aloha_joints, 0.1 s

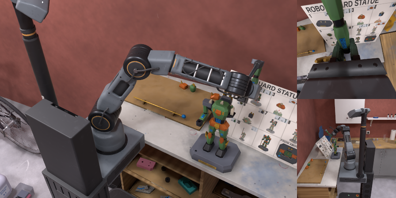R joints 68 24 81 50 58 91, 381 -480 336, 74 -10 -67, -5 -99 9, 20. Torso joints 580. Base. Camera -615 -714 1121, 62 45 -64, 56 -83 -4
[1.195, 0.424, 1.412, 0.872, 1.018, 1.582, 0.21, 0.580, 0.000, 0.000, 0.000]

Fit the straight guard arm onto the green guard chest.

[1.313, 0.462, 1.473, 1.090, 1.056, 1.314, 0.08, 0.580, 0.000, 0.000, 0.000]
